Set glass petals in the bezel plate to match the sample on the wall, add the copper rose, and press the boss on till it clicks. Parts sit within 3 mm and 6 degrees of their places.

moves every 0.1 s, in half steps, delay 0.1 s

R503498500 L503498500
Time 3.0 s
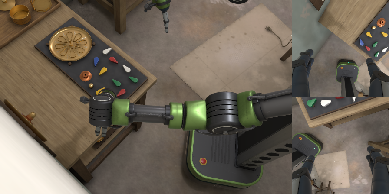C566 R530761470494600500440497580126t500425646i512574647m488574647e600684449 L479743341491600501516500599126t500575645i512426647m488426647e567676319

B500498502
B500495507
R503498500 B500489514
B500483521
B500476528
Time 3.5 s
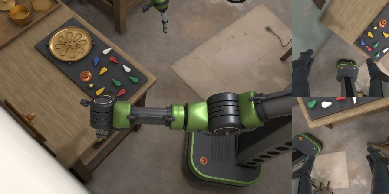C566 R526761468494600500437497578126t500425646i512574647m488574647e597684450 L480743337492600501513500599126t500575645i512426647m488426647e569676319

B500470535
B500465542
B501461548
B502457553
L509496505 B502453558
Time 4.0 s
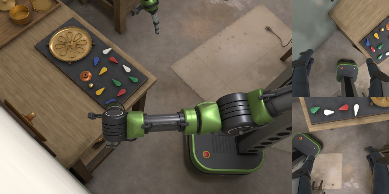C566 R514761465494600498426497567126t500425646i512574647m488574647e588685458 L489742328491600500497500600126t500575645i512426647m488426647e583678325

L503500500 B503449564
B504446569
L502500501 B505442573
B505439577
B505436580
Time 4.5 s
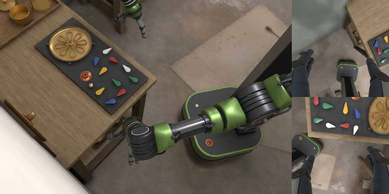C566 R493761450495600497410497543126t500425646i512574647m488574647e568685465 L508743312492600497468500595126t500575645i512426647m488426647e597678335

B504434582
L505498507 B504432584
B504430586
R518492497 B505431586
B505432586
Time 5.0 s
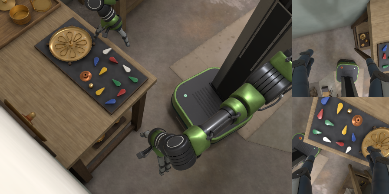C566 R476761433496600495401497516126t500425646i512574647m488574647e546687468 L529743305494600495443500582126t500575645i512426647m488426647e612680353

B505432586
B505432585
R499504504500502500500 B505433583
B505435580
R500502503 B504437578
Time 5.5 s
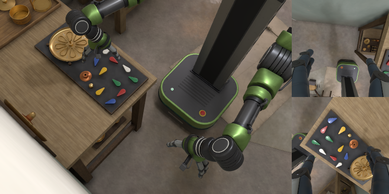C566 R466761408498600495401497485126t500425646i512574647m488574647e521687463 L556742302495600493421500561126t500575645i512426647m488426647e620680373

R504500501499500502500 B504440575
B503443571
B503447566
L504494501 B502451562
B502455556
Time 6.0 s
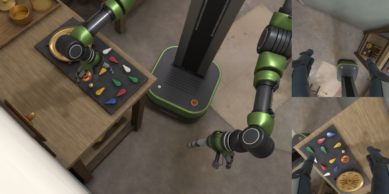C566 R463761385499600493409496458126t500425646i512574647m488574647e503687452 L578742309497600491407501537126t500575645i512426647m488426647e621680391

L505502497 B501459550
B501464544
R510498490 B501470539
R510496500 B501475532
R507494508500500500500 B501480525
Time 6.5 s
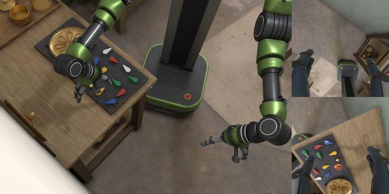C566 R464761371500600494416496446126t500425646i512574647m488574647e493686443 L589743311498600492403500523126t500575645i512426647m488426647e620678400

L502496510 B500486517
B500492510
hold
hold
hold
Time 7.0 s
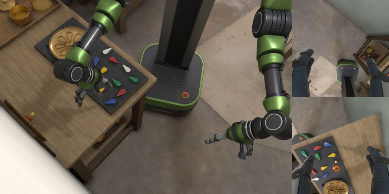C566 R464761370500600494418497444126t500425646i512574647m488574647e491687441 L592742313498600491402500520126t500575645i512426647m488426647e619678403

R506498502
L501500506
hold
hold
hold
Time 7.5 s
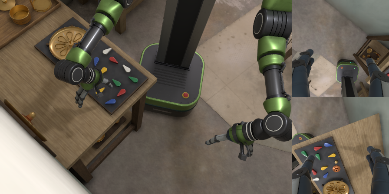C566 R465761370500600494418497444126t500425646i512574647m488574647e491687441 L592743313499600491402500520126t500575645i512426647m488426647e619678403

hold
hold
R508500506497504500500t500506500i500494500m500494500
R511504512496508499500t500512500i500488500m500488500
R516512518494516498500
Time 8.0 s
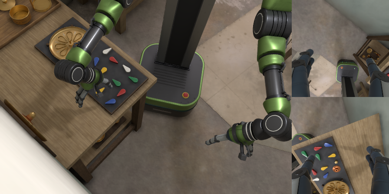C566 R465761370500600493417496445120t500431646i512568647m488568647e491688442 L592743313498600491402500520126t500575645i512426647m488426647e619678403

R518518522491520498500t500511499i500490499m500490499
R523524526487526497500t500511500i500489500m500489500
R526528526487528497500t500511500i500489500m500489500
R528530525484528497500t500512500i500488500m500488500
R530530527486528499500t500511500i500489500m500489500
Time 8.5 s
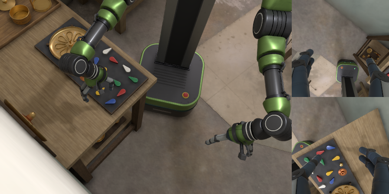C566 R469766374500599485409494460086t500448646i512551647m488551647e495694452 L592743313498600491402500520126t500575645i512426647m488426647e619678403

R529532528486530499500t500511500i500488500m500488500
R529532528486530499500t500512500i500488500m500488500
R529532528486530499500t500512500i500488500m500488500
R529534528484530500500t500512500i500488500m500488500
R529534528484530500500t500512500i500488500m500488500
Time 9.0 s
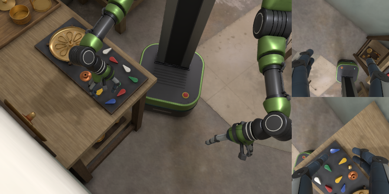C566 R474772378497597476402492480052t500465646i512534647m488534647e502700465 L592743313498600491402500520126t500575645i512426647m488426647e619678402

R529536528485530503500t500504499i500497499m500497499
R529534528485530503500t500511497i500491498m500491498
R529536528485530503500t500502500i500498500m500498500
R529536528485530503500t500510498i500492499m500492499
R529536528486528504500t500499501i500499501m500499501
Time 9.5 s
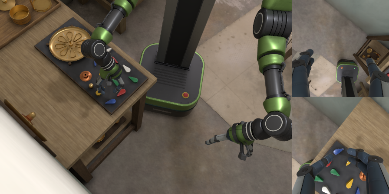C566 R479780384489594467401489503030t500477644i512524646m488524646e509703477 L592743313498600491402500520126t500575645i512426647m488426647e619678402

R530536527486528504500t500506499i500495499m500495499
R530538527485530506500t500497502i500501501m500501501
R530538527485530506500t500497501
R530538527485530506500t500496501
R530538527487530507500
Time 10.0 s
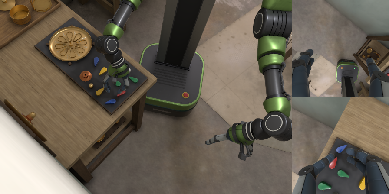C566 R484787388479590463403487522031t500475645i512524647m488524647e515704489 L592743313498600491402500520126t500575645i512426647m488426647e619678402

R531540528487530507500i500501500m500501500
R531540528488528508500
R530540527488528508500
R528538525488528508500
R526538526488526508500
